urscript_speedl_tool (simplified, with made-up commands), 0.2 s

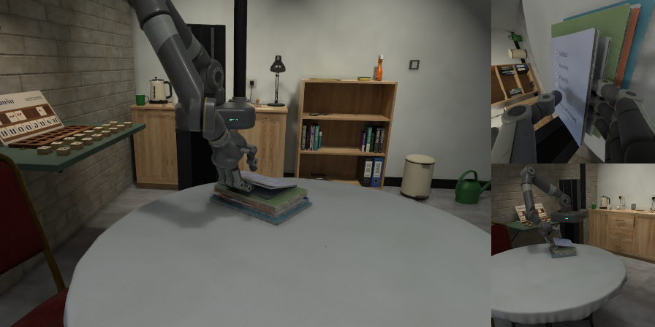R 11 336 1005, 43 75 51, -48 67 -57, 37, tips 0 -33 176, 30 28 178, 0 28 178, -30 29 178. Base. Camera 434, 1 29 96, 100 -2 0

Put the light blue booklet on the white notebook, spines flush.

speedl(in_tool([0.001, 0.013, -0.004, -0.41, -0.01, 0.01]), a=5)
rq_move(188)
set_thumb([0.000, 0.000, 0.000])
set_index([0.000, 0.000, 0.000])
set_middle([0.000, 0.005, -0.001])
set_ring([0.000, -0.003, 0.000])
set_base([0.000, 0.000, 0.00])
